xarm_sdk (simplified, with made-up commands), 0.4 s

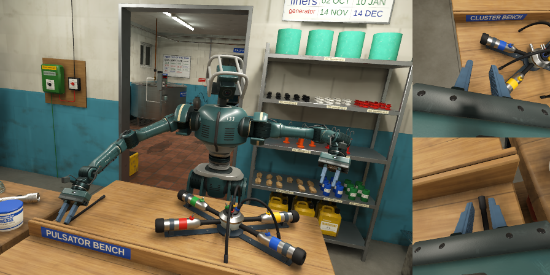R 679 -487 32, 76 1 -65, 1 -100 -1, 28. L 421 503 257, 65 -26 -71, -36 -93 1, 32. Base. Camera 1449 230 633, -95 -21 -24, -23 97 8
right.set_servo_cartesian([678.8, -487.4, 32.2, -179.3, -49.1, 0.2])
right.set_gripper_position(216)
left.set_servo_cartesian([421.1, 502.9, 257.4, 179.5, -44.7, -21.0])
left.set_gripper_position(247)
base.move(0.0, 0.0, 0.0)

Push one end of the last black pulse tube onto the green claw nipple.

right.set_servo_cartesian([687.6, -487.7, 14.6, -179.3, -49.2, -0.5])
left.set_servo_cartesian([420.9, 502.9, 257.5, 179.5, -44.7, -21.0])
